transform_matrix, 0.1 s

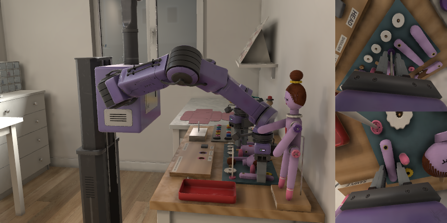R 552 -192 20, 0 0 -100, 7 100 0, 32. L 493 114 46, 0 0 -100, 86 51 0, 21. Base. Camera 451 -1228 438, -20 96 -19, 98 20 -2
right matrix: -0.998 0.069 0.002 0.552 0.069 0.998 0.003 -0.192 -0.002 0.003 -1.000 0.020; gripper: 0.032
left matrix: -0.506 0.862 0.000 0.493 0.862 0.506 0.001 0.114 0.001 0.000 -1.000 0.046; gripper: 0.021
base: 0.000 0.000 0.000

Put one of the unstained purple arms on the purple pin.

right matrix: -0.998 0.069 0.002 0.552 0.069 0.998 0.003 -0.192 -0.002 0.003 -1.000 0.021
left matrix: -0.507 0.862 0.000 0.493 0.862 0.507 0.001 0.114 0.001 0.000 -1.000 0.046; gripper: 0.000
